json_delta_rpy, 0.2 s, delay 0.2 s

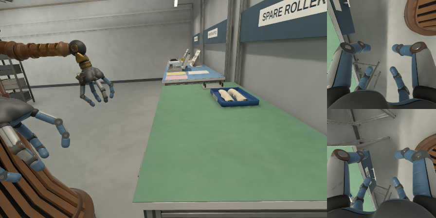R 445 -253 930, 43 0 -90, -58 77 -28, 109, tips 0 -65 179, 64 0 179, 0 64 179, -64 0 179. L 399 265 938, 26 0 -97, -69 -70 -18, 90, tips 0 55 179, 54 0 179, 0 -55 179, -55 0 179. Base. Camera 820 -610 1186, -9 93 -34, 100 7 -7

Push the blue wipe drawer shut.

{"done": true}
